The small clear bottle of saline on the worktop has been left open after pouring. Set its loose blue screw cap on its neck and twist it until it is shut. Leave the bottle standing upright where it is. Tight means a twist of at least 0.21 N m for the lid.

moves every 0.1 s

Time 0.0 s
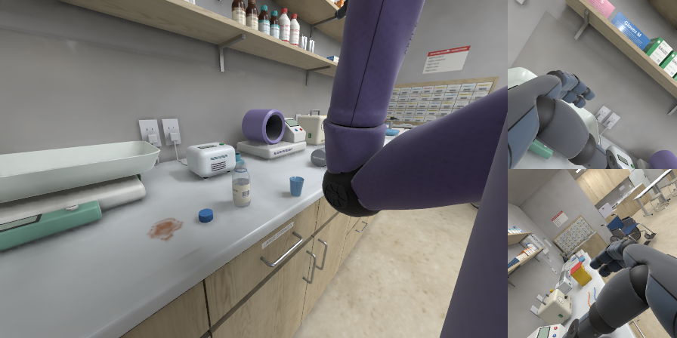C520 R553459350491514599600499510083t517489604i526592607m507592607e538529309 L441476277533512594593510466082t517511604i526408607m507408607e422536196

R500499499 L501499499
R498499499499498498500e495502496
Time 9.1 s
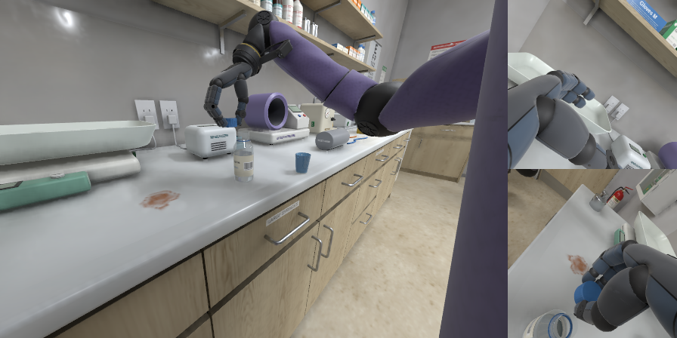C520 R486506346500600500415500448022t518521605i526559607m507559607e557502330 L441477277533513593594508466082t517511604i526408607m507408607e454546207

R517501512499472500500e500476506
R512500508500477501500e496480505
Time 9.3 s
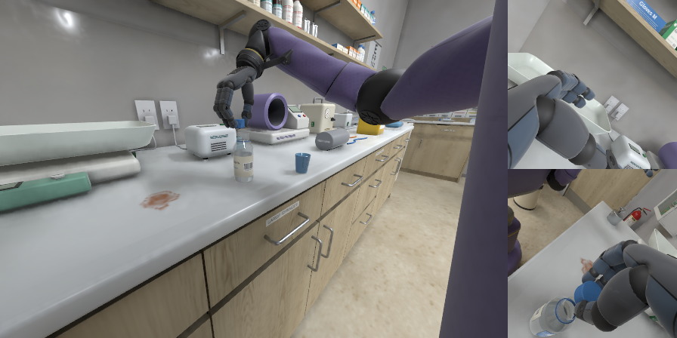C520 R491507349500600499431499428022t518521605i526559607m507559607e558497332 L441477277533513593594508466082t517511604i526408607m507408607e454546206

R507500505501484500500e496485503
R504499502501491500500e496490502
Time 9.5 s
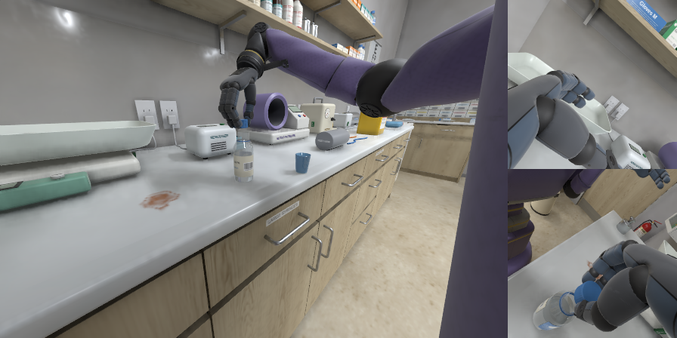C520 R492507350500600500437499422022t518521605i526559607m507559607e557493332 L441477277533513593594508466082t517511604i526408607m507408607e454546206

Re497496501
hold
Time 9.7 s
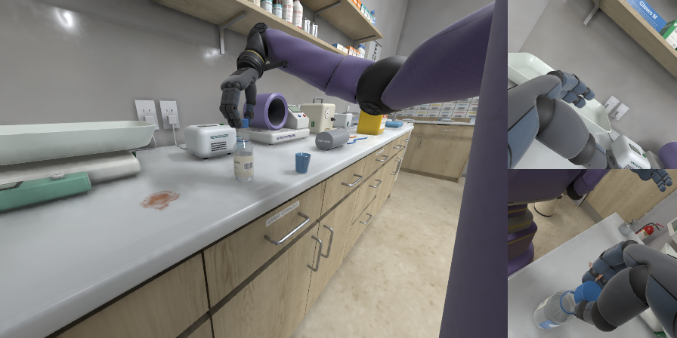C520 R492507351499600500439499421022t518521605i526559607m507559607e557492332 L441477277533513593594508466082t517511604i526408607m507408607e454546206

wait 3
R500498497
hold
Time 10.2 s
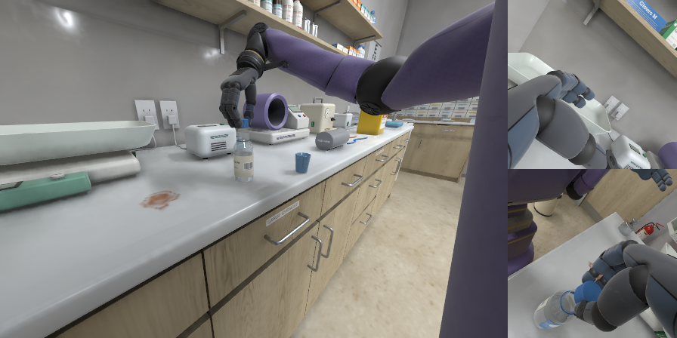C520 R492507351500600500439500421022t518521605i526559607m507559607e557492332 L441477277533513593594508466082t517511604i526408607m507408607e454546207

hold
hold
R502501498
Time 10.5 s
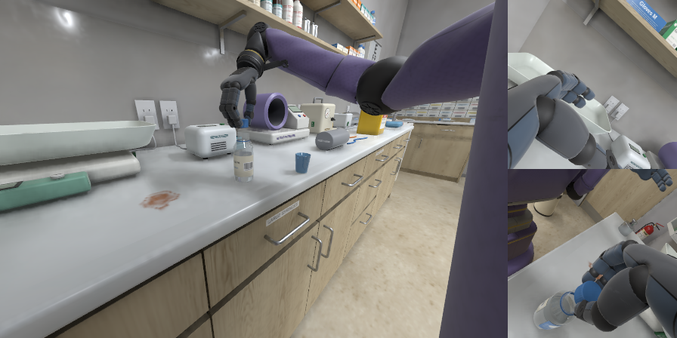C520 R492507350499600500439500421022t518521605i526559607m507559607e558492332 L441477277533513593594508466082t517511604i526408607m507408607e454546207

R503503498500499500500e503498500
R503503498e504496501
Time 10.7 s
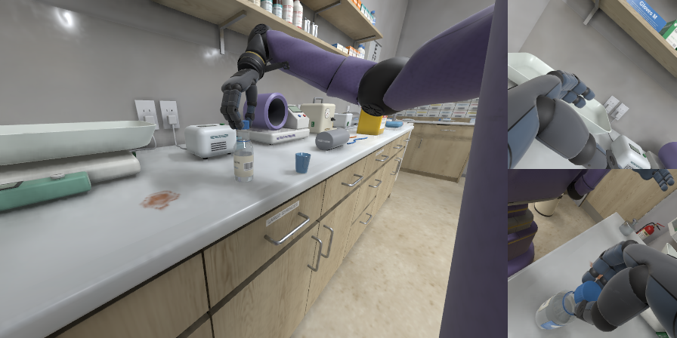C520 R493508350500600500440500420022t518521605i526559607m507559607e559492332 L441477277533513593594508466082t517511604i526408607m507408607e454546206

R501501498e501496501
R500501498
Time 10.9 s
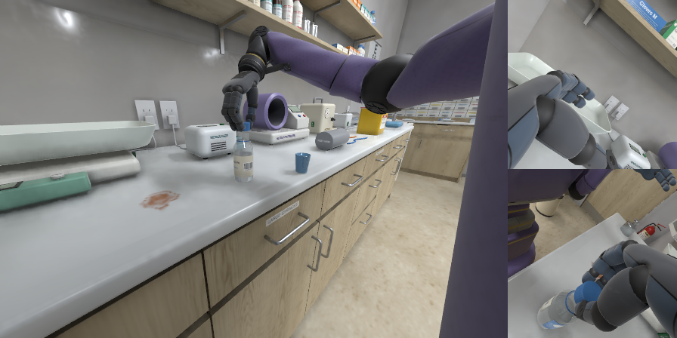C520 R493509350500600500440500420022t518521605i526559607m507559607e560492333 L441477277533513593594508466082t517511604i526408607m507408607e454546206

hold
hold
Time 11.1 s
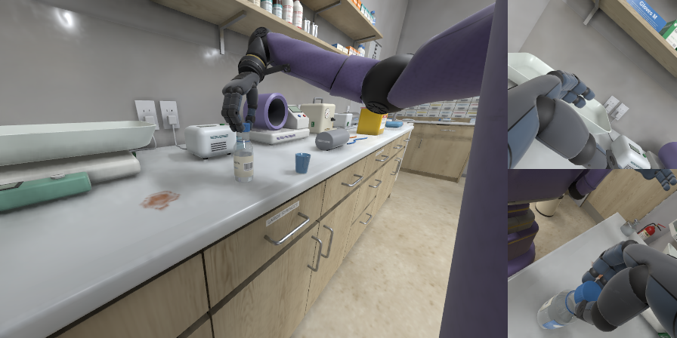C520 R493509350499600500440499420022t518521605i526559607m507559607e560492333 L441477277533513593594508466082t517511604i526408607m507408607e454546206

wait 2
R501499498
R501501498
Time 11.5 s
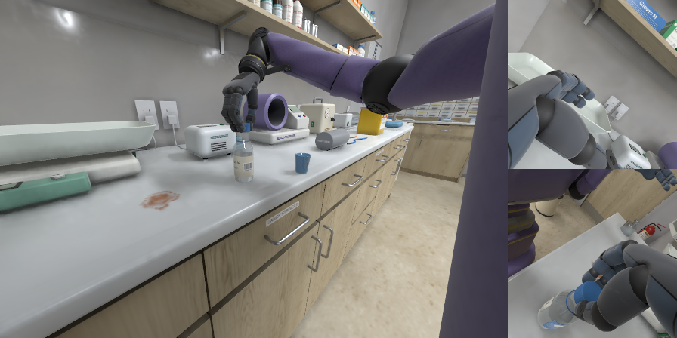C520 R493509350499600500440499420022t518521605i526559607m507559607e560492333 L441477277533513593594508466082t517511604i526408607m507408607e454546206

R500503499
R500504499
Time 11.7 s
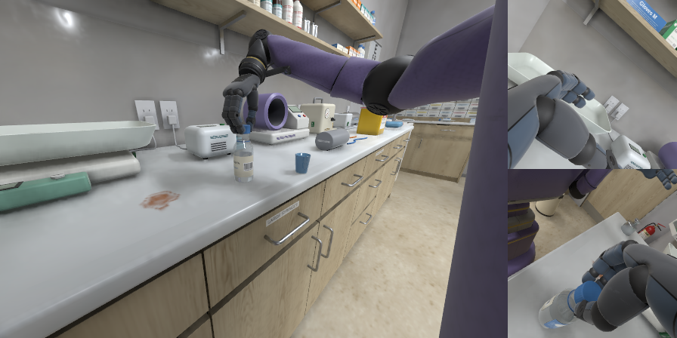C520 R493510350499600500440499420022t518521605i526559607m507559607e560492332 L441477277533513593594508466082t517511604i526408607m507408607e454546206

R500504498
R500504498
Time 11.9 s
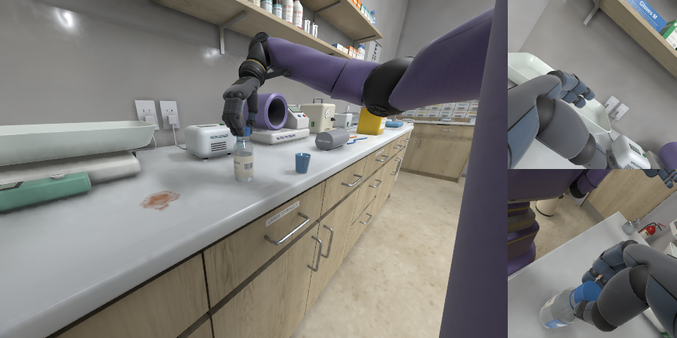C520 R493512350500600500440499420022t518521605i526559607m507559607e560493332 L441477277533513593594508466082t517511604i526408607m507408607e454546206

R500504498
R500504498t500537483
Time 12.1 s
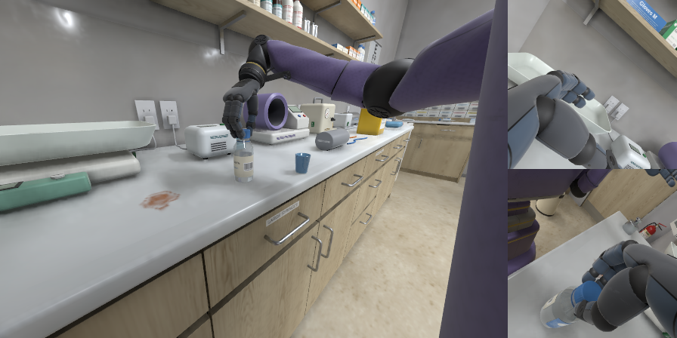C520 R493513350500600500440499420022t518521605i526559607m507559607e561493332 L441477277533513593594508466082t517511604i526408607m507408607e454546206

R500504498
R500499499
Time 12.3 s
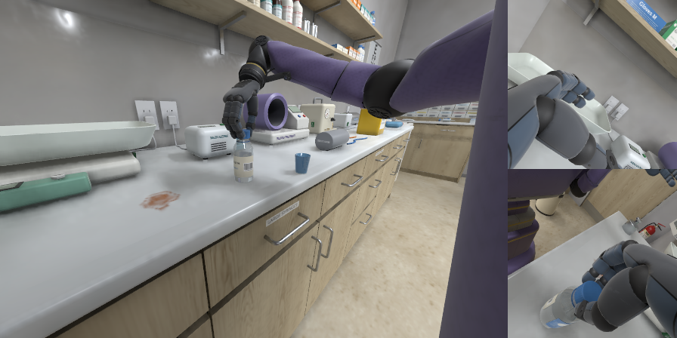C520 R493513350499600500440499420022t517521605i526559607m507559607e561494332 L441477277533513593594508466082t517511604i526408607m507408607e454546206

R500498499
hold
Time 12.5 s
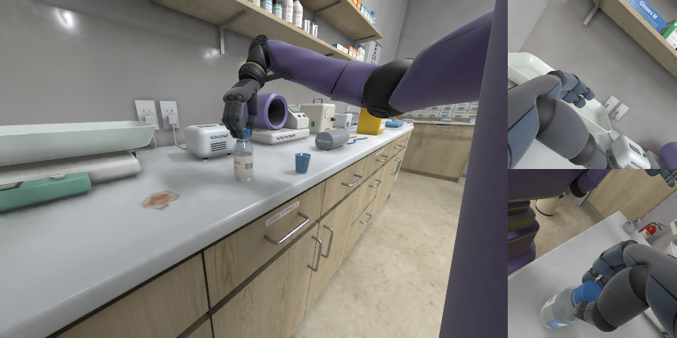C520 R493513350499600500440499420022t517521605i526559607m507559607e561493332 L441477277533513593594508466082t517511604i526408607m507408607e454546206

hold
hold
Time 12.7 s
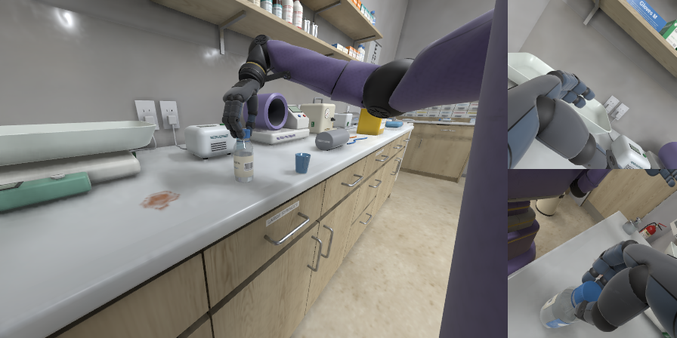C520 R493513350499600500440499420022t517521605i526559607m507559607e561493332 L441477277533513593594508466082t517511604i526408607m507408607e454546206

hold
hold
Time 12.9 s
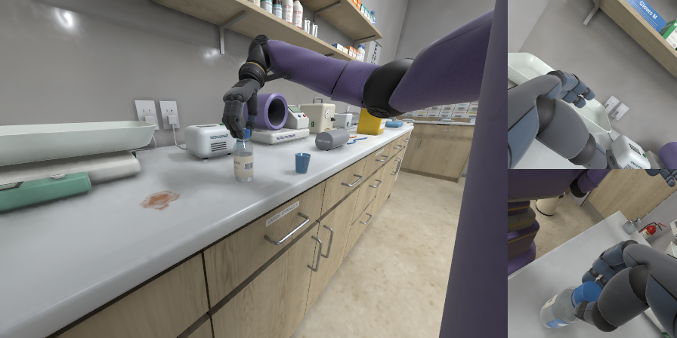C520 R493513350499600500440499420022t517521605i526559607m507559607e561493332 L441477277533513593594508466082t517511604i526408607m507408607e454546206

R500502498
R501506498
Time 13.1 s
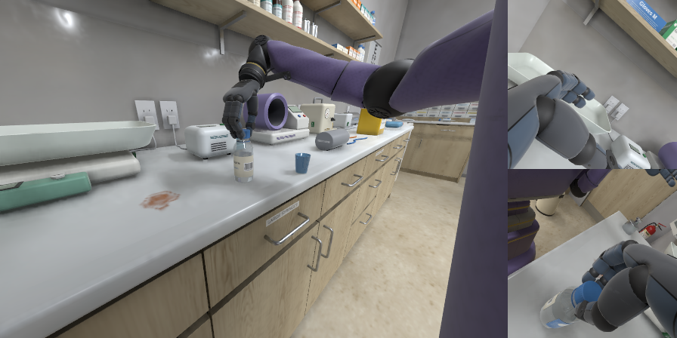C520 R493513350499600500440499420022t517521605i526559607m507559607e561494332 L441477277533513593594508466082t517511604i526408607m507408607e454546206

R501510498
R501512498
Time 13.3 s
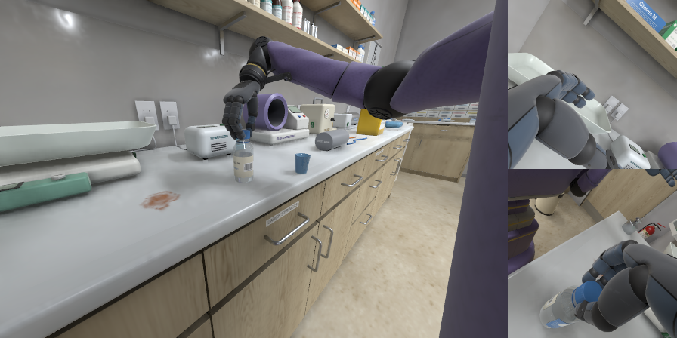C520 R493513350498600500440499420022t516521605i526558606m507558606e561494332 L441477277533513593594508466082t517511604i526408607m507408607e454546207

R501512498500505499500t505537482m500485494
R501511498500513498500
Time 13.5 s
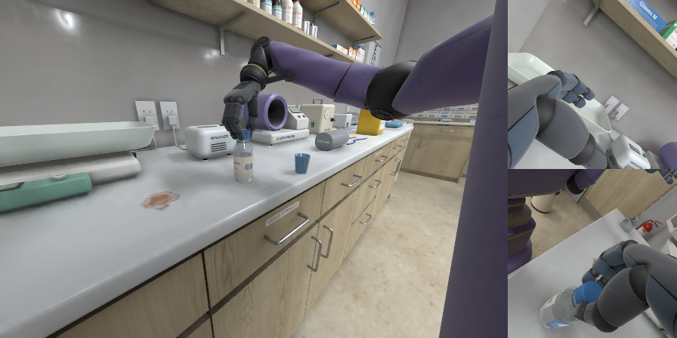C520 R493514350498600501435499424022t517520605i526558606m507558606e562494332 L441477277533513593594508466082t517511604i526408607m507408607e454546207

R501511498499523498500
R501510498499533498500
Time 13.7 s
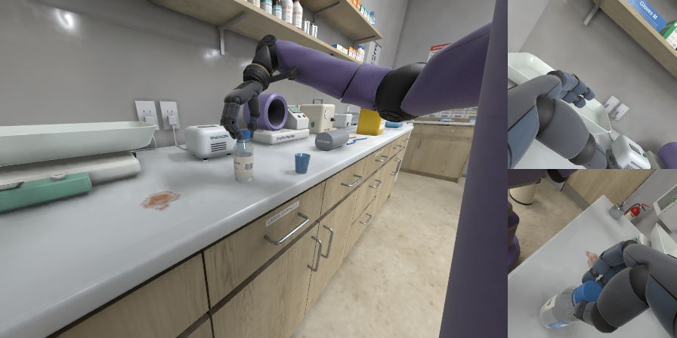C520 R493513350499600501421499438022t518520605i526558606m507558606e566495332 L441477277533513593594508466082t517511604i526408607m507408607e454546207

R501510498499538498500
R501510497499540499500
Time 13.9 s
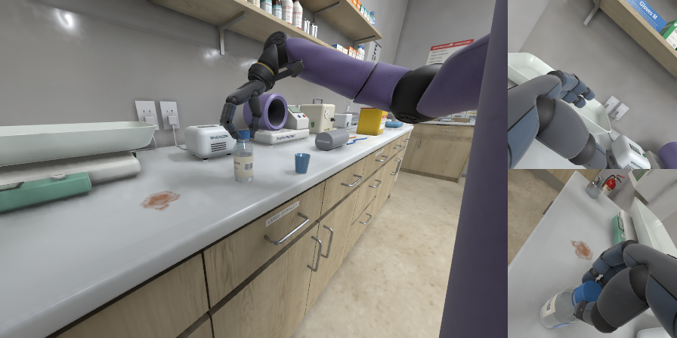C520 R493513350499600501407499464022t518520605i526558606m507558606e573496331 L441477277533513593594508466082t517511604i526408607m507408607e454546207

R501510497500540499500
R501510497500539498500
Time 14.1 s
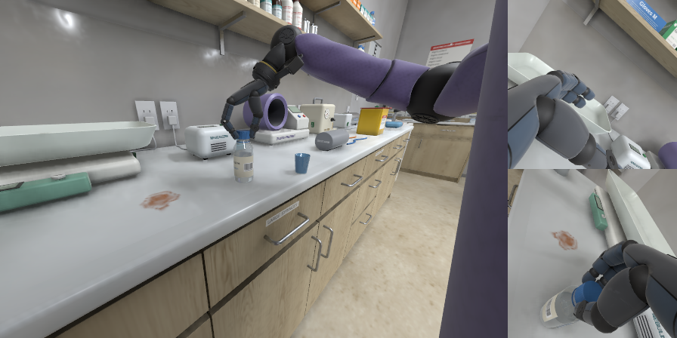C520 R493513350499600501400499493022t518520605i526558606m507558606e579495330 L441477277533513593594508466082t517511604i526408607m507408607e454546207

R500510497499539499500
R500511497499540499500
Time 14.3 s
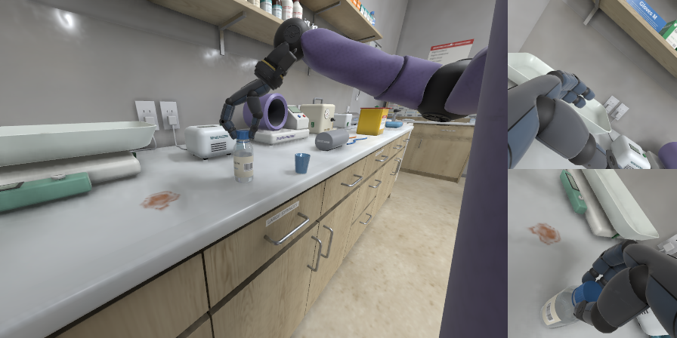C520 R493513350499600501402498522022t518520605i526558606m507558606e583495329 L441477277533513593594508466082t517511604i526408607m507408607e454546207

R500511497499540499500
R500511497499540498500
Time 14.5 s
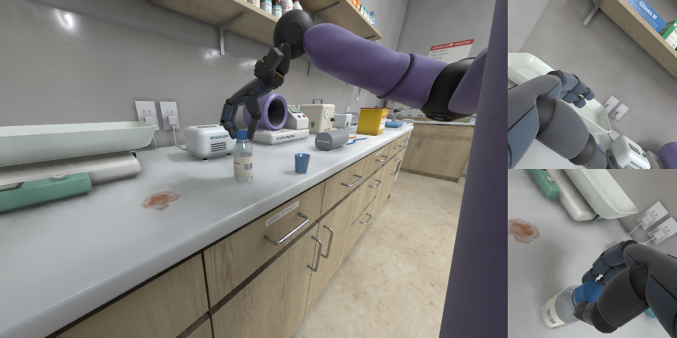C520 R492514350499600501413498550022t518520605i526558606m507558606e584495329 L441477277533513593594508466082t517511604i526408607m507408607e454546207

R500511497499539498500
R499511497499540499500
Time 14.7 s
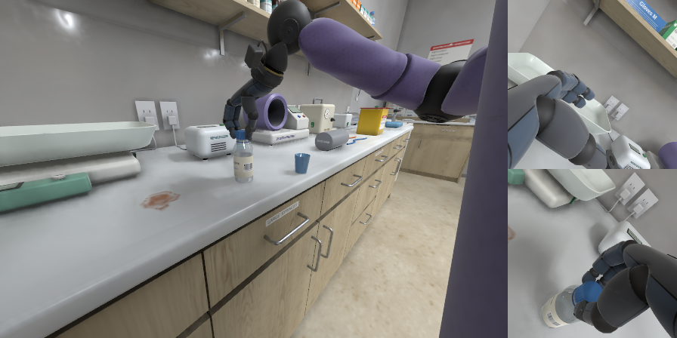C520 R492514350499600501431498573022t518520605i526558606m507558606e581495329 L441477278533513593594508466082t517511604i526408607m507408607e454546207

R499511497499540499500
R499511498499540498500
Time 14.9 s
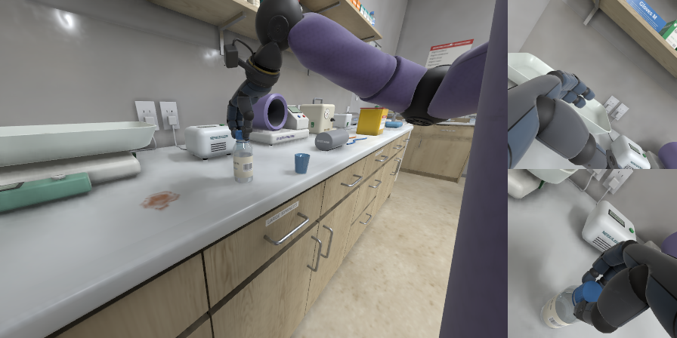C520 R492514350499600501456499590022t518520605i526558606m507558606e576497330 L441477278533513593594508466082t517511604i526408607m507408607e454546207

R499510498499540498500
R500510498499536498500
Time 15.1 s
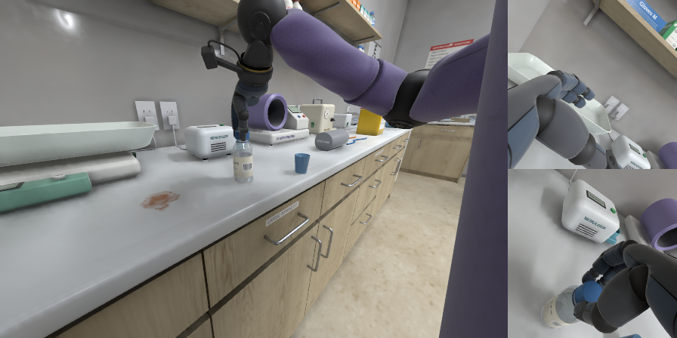C520 R492514350499600501484499599022t518520605i526558606m507558606e569498331 L441477278533513593594508466082t517511604i526408607m507408607e454546207

R500511498500524499500
R500510497500513499500
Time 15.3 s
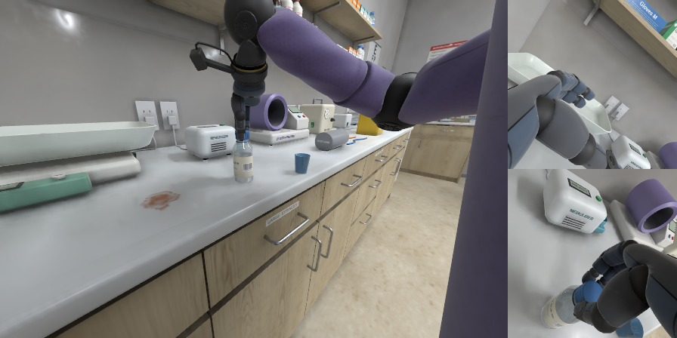C520 R492514350499600501499498600022t518520605i526558606m507558606e564499331 L441477277533513593594508466082t517511604i526408607m507408607e454546207

R500510497499508498500
R499510498499508498500
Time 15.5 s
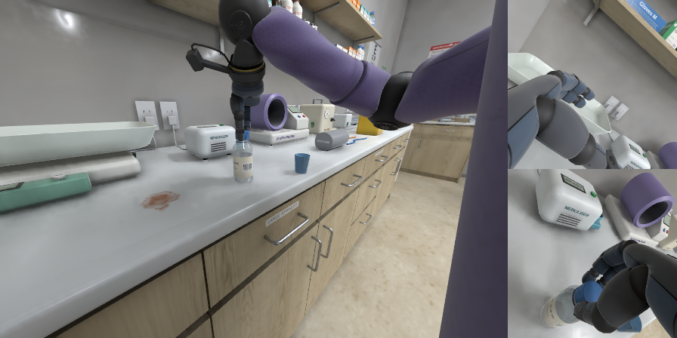C520 R492514350499600501503499600022t518520605i526558606m507558606e562499331 L441477277533513593594508466082t517511604i526408607m507408607e454546207

R500510498499508499500
R500511498499507499500
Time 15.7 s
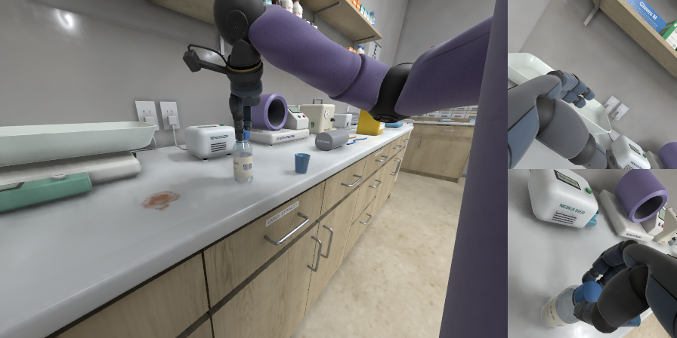C520 R492514350499600501510499599022t518520605i526558606m507558606e562495332 L441477277533513593594508466082t517511604i526408607m507408607e454546207

R500511498499504499500
hold
